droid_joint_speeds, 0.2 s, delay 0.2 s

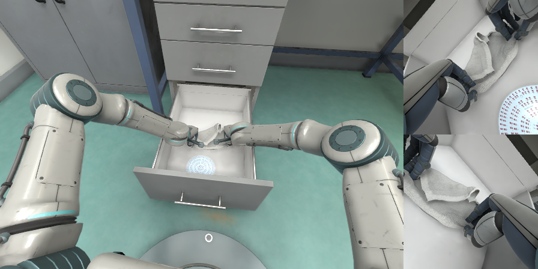R joints 97 7 39 73 -110 -30 89, 639 -8 89, 1 -2 -100, 96 27 0, 6, tips 16 40 118, 21 60 122, 4 62 121, -12 60 120, -28 62 108. L joints 107 24 28 92 35 27 -82, 601 148 89, -1 -1 -100, -99 11 1, 4, tips 16 -43 118, 21 -63 122, 4 -61 122, -13 -62 120, -28 -64 108. Torso joints 136. Camera 123 14 786, 61 12 -79, 19 -98 0

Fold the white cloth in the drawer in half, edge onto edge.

[0.00, 0.00, 0.00, 0.00, 0.00, 0.00, 0.00, 1.00, 0.000, 0.006, 0.001, 0.000, 0.000, 0.000, 0.000, -0.005, 0.001, 0.000, 0.000, 0.000, 0.000, 0.000, 0.000, 0.01, 0.00, 0.00, 0.00, 0.01, 0.00, 0.00, 1.00, 0.000, 0.000, 0.000, 0.000, 0.005, 0.001, 0.000, 0.000, 0.000, 0.000, 0.000, 0.000, 0.000, 0.000, 0.000, 0.000]
